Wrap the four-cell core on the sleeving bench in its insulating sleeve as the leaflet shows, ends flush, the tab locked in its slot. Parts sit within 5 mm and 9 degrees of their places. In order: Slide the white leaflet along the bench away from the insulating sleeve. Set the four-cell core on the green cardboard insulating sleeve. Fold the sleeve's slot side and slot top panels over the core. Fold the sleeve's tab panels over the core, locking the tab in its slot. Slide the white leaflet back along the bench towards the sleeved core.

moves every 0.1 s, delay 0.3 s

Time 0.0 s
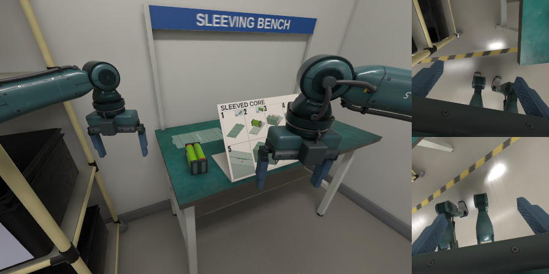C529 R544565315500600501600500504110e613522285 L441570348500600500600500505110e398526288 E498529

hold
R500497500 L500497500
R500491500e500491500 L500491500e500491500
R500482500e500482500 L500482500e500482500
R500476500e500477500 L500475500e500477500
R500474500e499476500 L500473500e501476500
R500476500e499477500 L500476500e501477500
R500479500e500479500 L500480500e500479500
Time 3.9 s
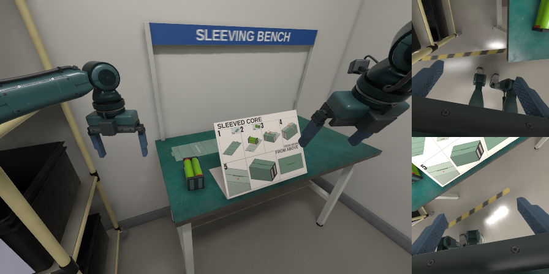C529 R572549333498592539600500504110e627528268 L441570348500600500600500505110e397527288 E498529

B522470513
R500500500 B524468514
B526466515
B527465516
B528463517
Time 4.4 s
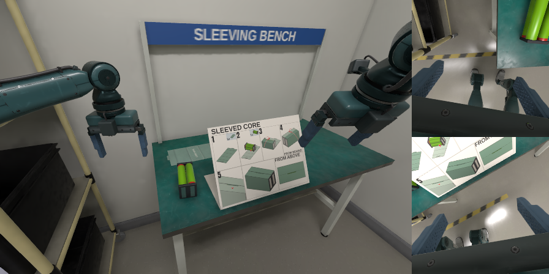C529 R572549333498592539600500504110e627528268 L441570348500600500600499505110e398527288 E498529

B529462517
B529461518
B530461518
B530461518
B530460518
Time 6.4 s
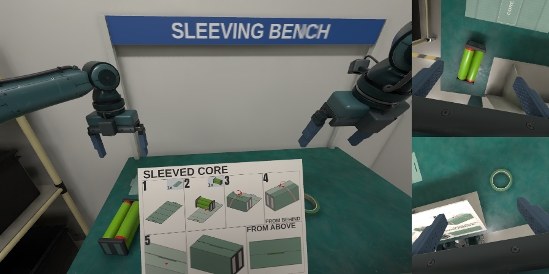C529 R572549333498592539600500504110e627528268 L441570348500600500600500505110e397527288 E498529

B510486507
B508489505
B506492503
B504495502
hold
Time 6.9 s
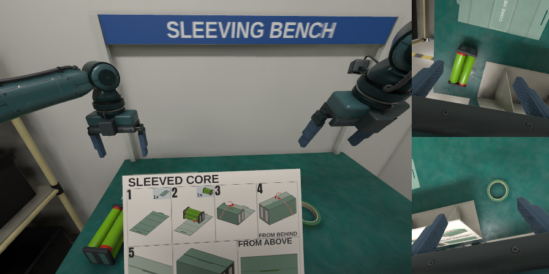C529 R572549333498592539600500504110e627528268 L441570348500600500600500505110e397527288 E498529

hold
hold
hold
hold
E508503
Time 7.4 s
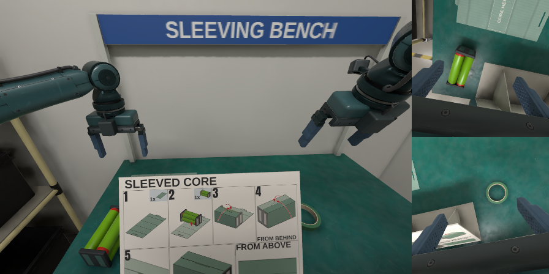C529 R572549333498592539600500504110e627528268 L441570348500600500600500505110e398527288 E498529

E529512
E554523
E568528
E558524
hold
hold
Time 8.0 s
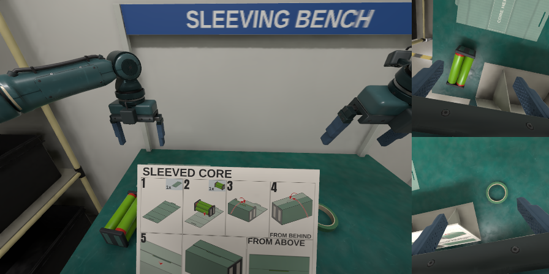C534 R589547320505592539599500487110e632526246 L463569357500600500599500488110e410525306 E507533

hold
hold
hold
hold
hold
L499501498498498500500
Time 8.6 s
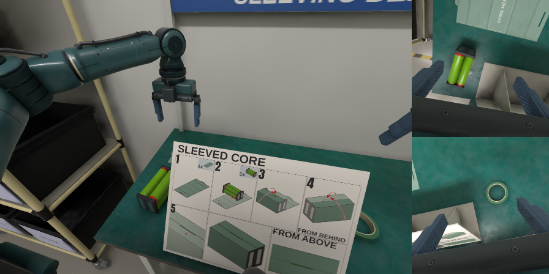C536 R600546309510592538597500475110e633525230 L479567361500600500597500476110e420524317 E515536

L498502496496496499496
L497503493494493499500
L496504491491491498495
L495504489489489498500
L494505488488487498496
L494505487487486498500
L494505487487487497497
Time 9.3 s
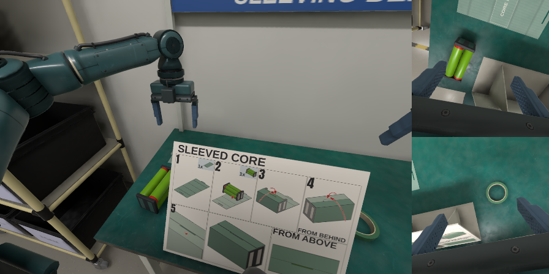C536 R600546309510592538597500475110e633525230 L478569358503599490599495487102e419526317 E515536

L495505487487487497500
L495505487487487498496
L495505487487486498500
L495504488487486498496
L495504488487487497500
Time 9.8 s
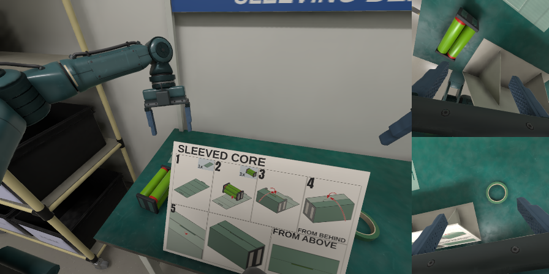C536 R600546309510592538597500475110e633525230 L475572351513594469599491514092e415530316 E515536

L495504488487487497497
L495505488487487498500e488506494
L496504488487487498496
L496504488487487497500
L495504489487486497496
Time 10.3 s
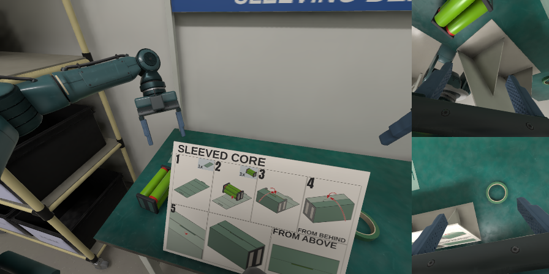C536 R600546309510592538597500475110e633525230 L472574345527584452592493540084e409534313 E515536

L495504489487486498500
L496504489487487498497
L496503489487487497500
L496503490487487497496
L495503490487487498500
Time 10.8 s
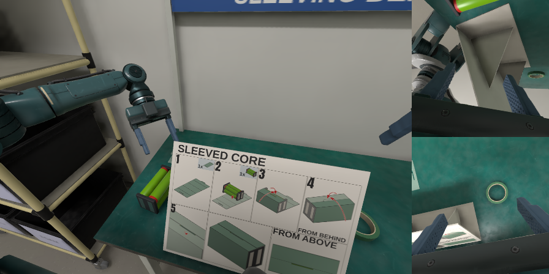C536 R600546309510592538597500475110e633525230 L470576339544569443579501562073e401539309 E515536

L496504490487487498497
L496504490487486497500
L495503491487486497496
L495503491487487498500
L496504491487487498496
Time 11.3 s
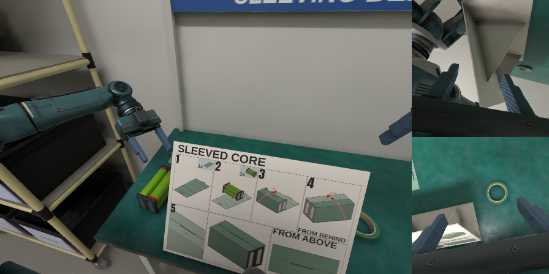C536 R600546309510592538597500475110e633525230 L468578333561553441562515577066e393543302 E515536

L496504491487487497500
L496504492488487497500
L499505492487487498500
L503506492487487498500
L508507493488488498500
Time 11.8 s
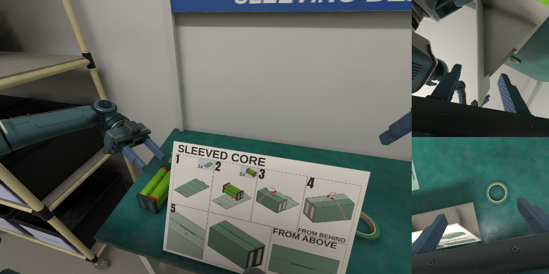C536 R600546309510592538597500475110e633525230 L466580328577536448543531585058e385546293 E515536

L511507494490489498497e494508489
L510506496492492498500e496509492
L507505498495494499500e498508495
Le498504496
hold
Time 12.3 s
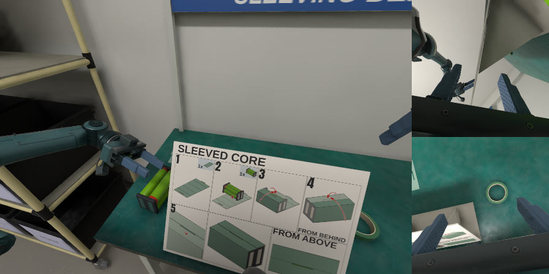C536 R600546309510592538597500475110e633525230 L469583325589523460525548584055e381549286 E515536

hold
hold
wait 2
L505501498
L510502496
L516504493
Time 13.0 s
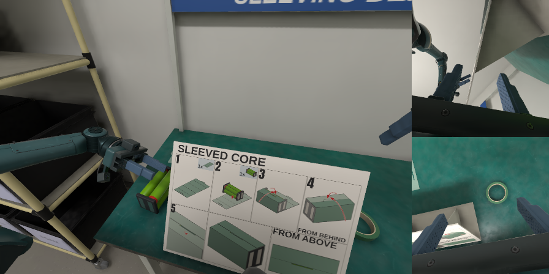C536 R600546309510592538597500475110e633525230 L470584324590522463522550583055e381550285 E515536

L521505491500500500495
L524506489
L524506490500500500497
L522505491
L519504491
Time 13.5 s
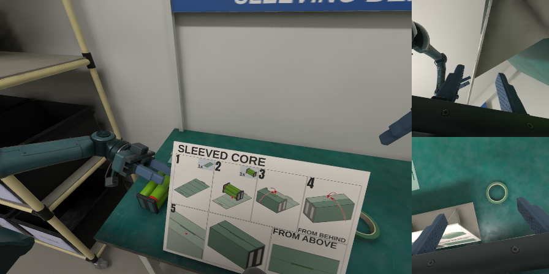C536 R600546309510592538597500475110e633525230 L479586321590522462523550583050e383552288 E515536

L514504493
L509502496
L504501499
hold
hold
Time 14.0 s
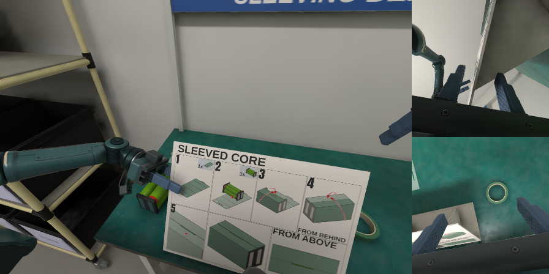C536 R600546309510592538597500475110e633525230 L488588317590521462523550583047e385554291 E515536

L500500500500500500460
L500500500500500500460
L500500500500500500460
L500500500500500500463
hold
hold
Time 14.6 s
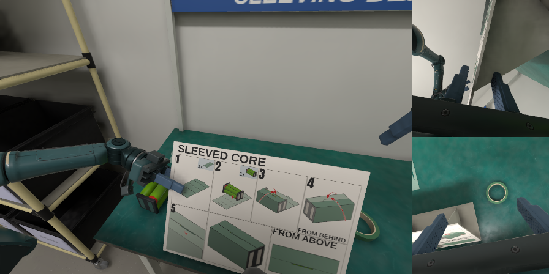C536 R600546309510592538597500475110e633525230 L488588317590522462523550583028e385554291 E515536

hold
hold
hold
hold
L501501498
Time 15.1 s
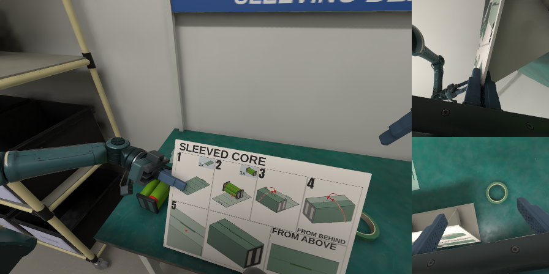C536 R600546309510592538597500475110e633525230 L488588317590522463522550584003e385554290 E515536

L503501496
L506501492
L508501488
L509501485
L511501482
L512501480
L512501480
L510501483
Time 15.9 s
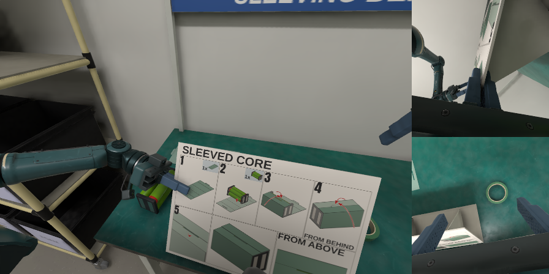C536 R600546309510592538597500475110e633525230 L492588312590522464522550584003e384554290 E515536

L508501486
L506501489
L504501492
hold
L502501497
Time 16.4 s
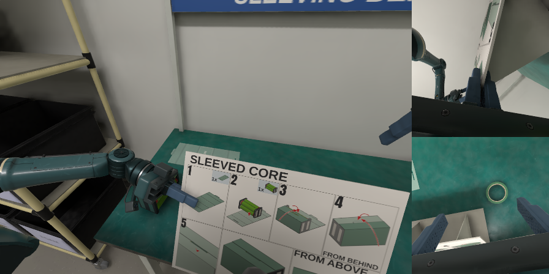C536 R600546309510592538597500475110e633525230 L497588304590522464522550584003e384555290 E515536

hold
L501501498
L501501498
L504501497e502506501
L509501496e504509503
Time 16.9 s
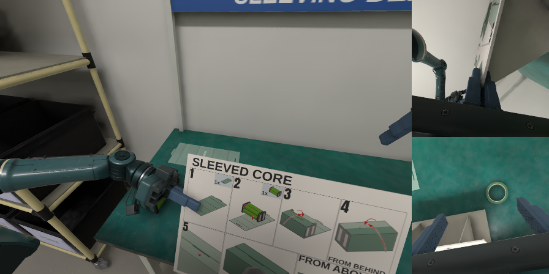C536 R600546309510592538597500475110e633525230 L498588303590522463522550584003e384555290 E515536

L516501495e508512507
L522501493e512515510
L529501491e516519513
L535501490e521518518
L540501489e528514524
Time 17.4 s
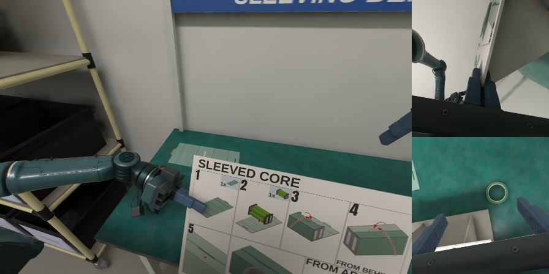C536 R600546309510592538597500475110e633525230 L503588301590522463522550584003e387560292 E515536

L544501488e532511527
L546501487
L546502487
L546502487
L546502487
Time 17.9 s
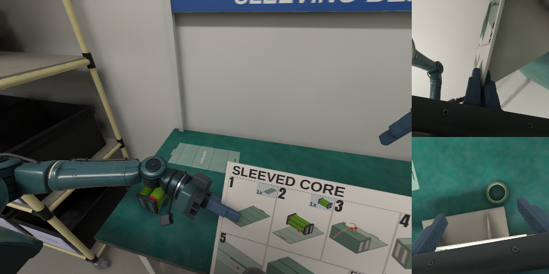C536 R600546309510592538597500475110e633525230 L524588296590522463522550584003e402566304 E515536

L546502487499500500500
L547502487
L546502487
L547502486
L546502487
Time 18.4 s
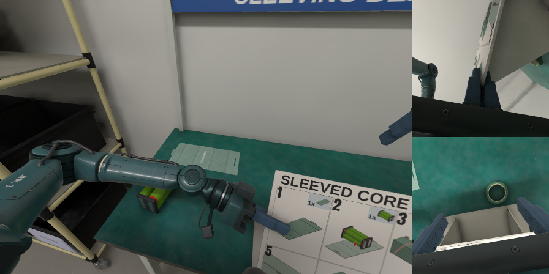C536 R600546309510592538597500475110e634525230 L548588290591522464522550584003e425565317 E515536

L546502487
L546502487
L547502486
L547502486
L546502487
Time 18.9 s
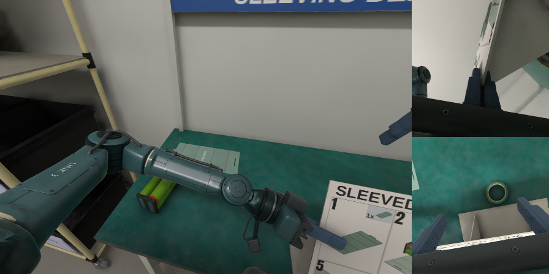C536 R600546309510592538597500475110e634525230 L572588284591521463522550584003e451562322 E515536

L546502487
L546502487
L543502488
L538502489
L531502491
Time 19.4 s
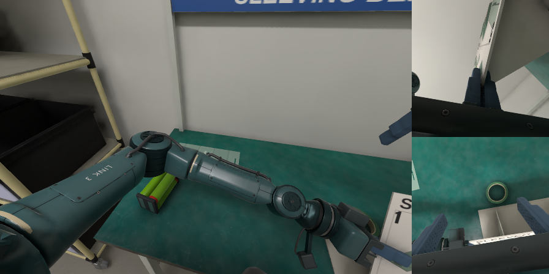C536 R600546309510592538597500475110e634525230 L596588277590521463522550584003e475561316 E515536

L525502493
L518502495
L513502496499500500540
L507502498499500500540
L503501499500500500540
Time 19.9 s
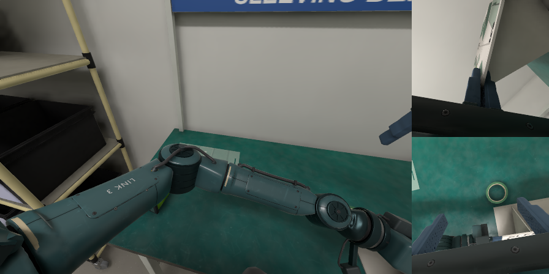C536 R600546309510592538597500475110e634525230 L611588273590521463522550584003e489564309 E515536

hold
hold
hold
hold
hold
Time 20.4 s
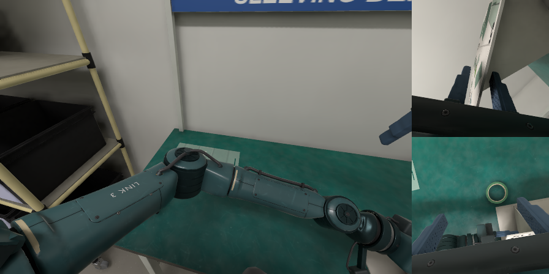C536 R600546309510592538597500475110e633525230 L612588273590522463522550584040e490564307 E515536

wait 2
L495499503
L488498505500500500507
L479496510
L471493513500500500514
L463492516502502501500
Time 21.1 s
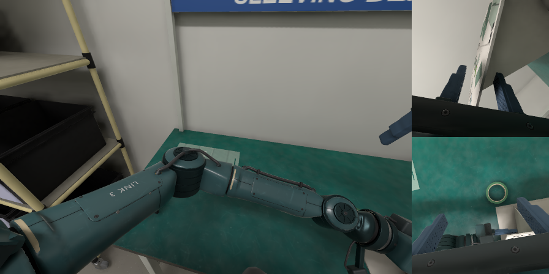C536 R600546309510592538597500475110e633525230 L610588274590521463522550584044e488564309 E515536

L458492516505504502507
L455492517508507503500
L455491517511509503505e460478516
L456491517513511504500
L457491516514512504503
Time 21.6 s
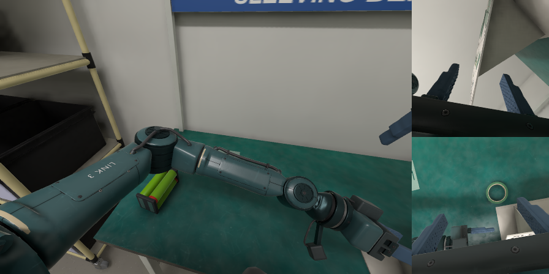C536 R600546309510592538597500475110e633525230 L590584282588526460525545586065e470556319 E515536

L460492516514513504500
L463492515514513505500
L464492515514512505500
L464492515514512504505
L464492516514512504500e477481500
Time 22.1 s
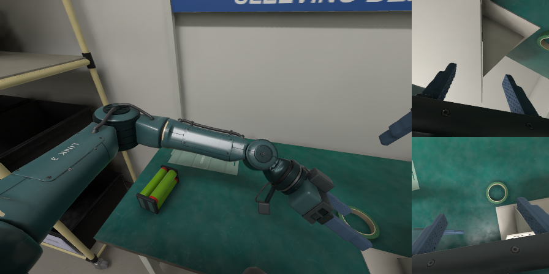C536 R600546309510592538597500475110e633525230 L568579290576543452540526588073e453545324 E515536

L465491516514512505500
L465492515515512505500
L465492516514512505505
L464491517514512505500
L464491517514512504500
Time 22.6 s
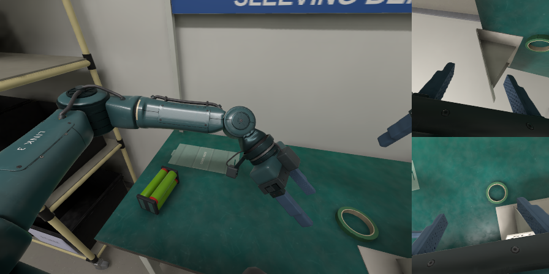C536 R600548309510592538597500475110e634526230 L549576298562562451557508582078e441537324 E515536

L464491516514512504500e482484494
L465492516514512505505e483482493
L465491517514512505500
L465491518514511505500
L465491518514511505500
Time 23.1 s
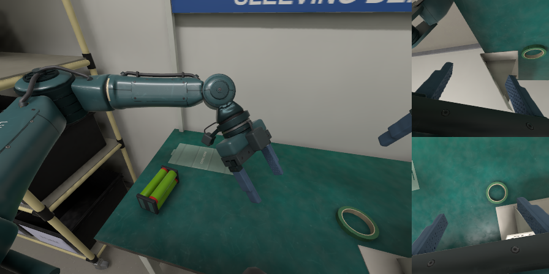C536 R600546309510592538597500475110e633525230 L530570306546578458573494568088e431527321 E515536

L465491517514512505504
L465490517514512504500
L464490518514511504503e481488489
L465490518514511505500
L465490518514511505500
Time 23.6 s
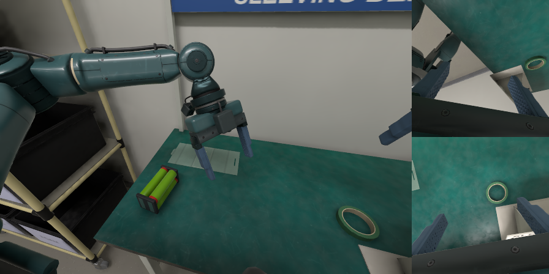C536 R600546309510592538597500475110e633525230 L511565315532590471586485548092e421522317 E515536

L465490518514512505500
L465490519514512505505
L466489519514511504500
L466489518513511504500
L466489518513511505500e480498486
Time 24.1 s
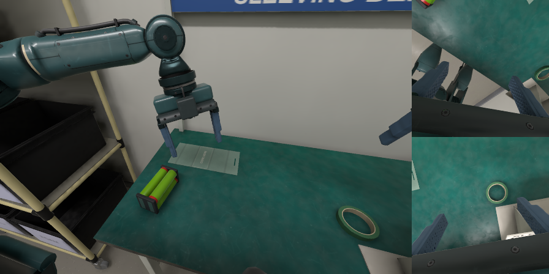C536 R600546309510592538597500475110e633525230 L493559325520598491595483525100e411518311 E515536

L466490518514511505505e480499485
L466489518514511505500e479501484
L466489519514511504500
L466488519514511505500
L467489518514511505504
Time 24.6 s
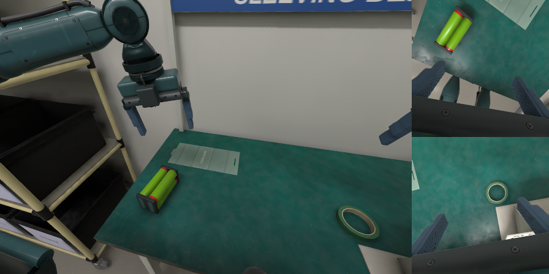C536 R600546309510592538597500475110e633525230 L474554334513598512599487501105e400518303 E515536

L470489517513511504500
L473490515511509503500
L480492511508506503500
L487495507506504502500
L494498504
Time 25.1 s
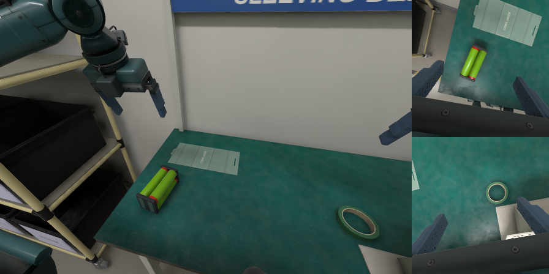C536 R600546309510592538597500475110e633525230 L458548344510594533598497480109e390523294 E515536

hold
hold
hold
L501507499499501500500
L503515499
L504526499499502501500
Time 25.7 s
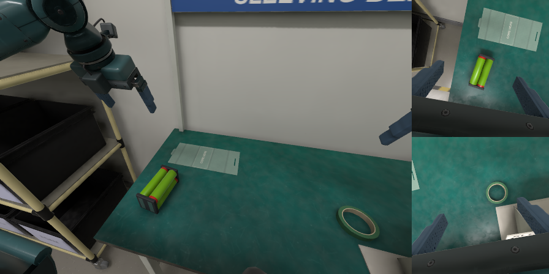C536 R600546309510592538597500475110e633525230 L454547346510592538597500476109e388524292 E515536

L505536498498503501500e497508499
L506544498498503501500e497509499
L508548497498503500500
L508550497497504500500
L508551497497504501500
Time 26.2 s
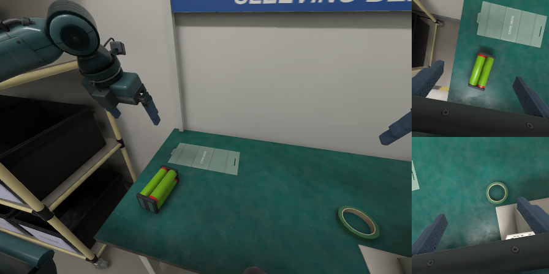C536 R600546309510592538597500475110e633525230 L456559345510593535596500472109e386528292 E515536

L507550497498503501500
L508550497498503500500
L507548497498503500500e505510507
L506544498498503500500e505508507
L504537498499503500500e505508506
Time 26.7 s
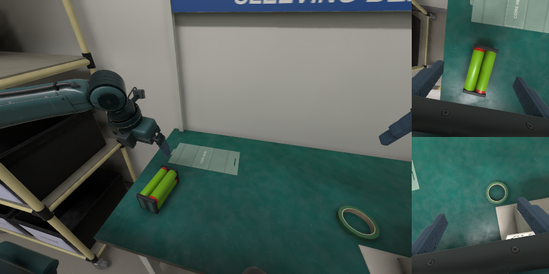C536 R600546309510592538597500475110e633525230 L460586343510595530594501467109e387535295 E515536

L502530499
L501520499
L501512500499500500500
L500505500
hold
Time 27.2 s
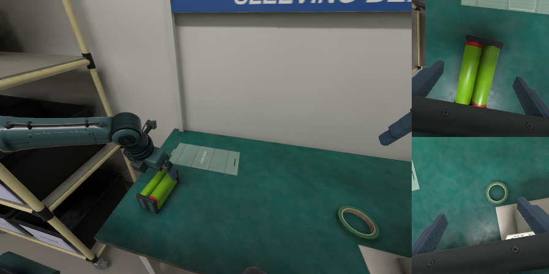C536 R600547309510592538597500475110e633525230 L462607343511595528593500463109e389540298 E515536

hold
hold
L500503501
L499507501501500500492
L499514500
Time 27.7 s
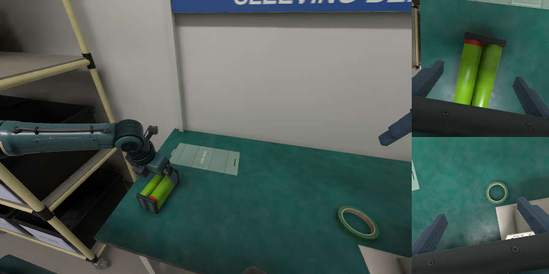C536 R600547309510592538597500475110e633525230 L462609342511596527593500463109e389540298 E515536

L499520500500499500488
L499525500
L499526500500500500495
L499523500
L500518500
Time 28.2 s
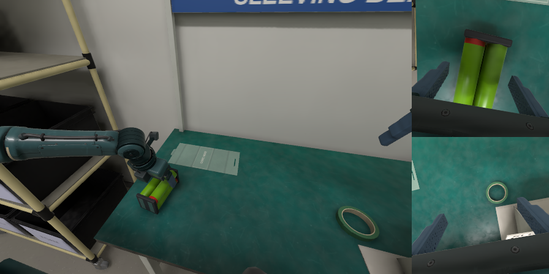C536 R600547309510592538597500475110e633525230 L462617343511596527593500463094e390543299 E515536

L500511500
L500506500
hold
hold
hold
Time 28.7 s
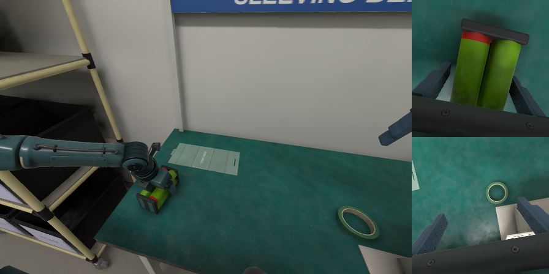C536 R600547309510592538597500475110e633525230 L462625343511596528593500463089e391546300 E515536

L500500500500500500460
L500500500500500500460
L500500500500500500460
L500500500500500500460
L500500500500500500460
L500500500500500500490
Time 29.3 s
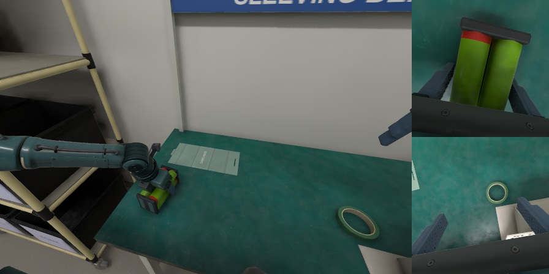C536 R600547309510592538597500475110e633525230 L462625343511596528593500463070e392546300 E515536

L500500500500500500490
L500500500500500500490
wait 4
L500496500
L500491500
L502483503e500490501
L506476508500499500500
L513474515
L519472521500498500500
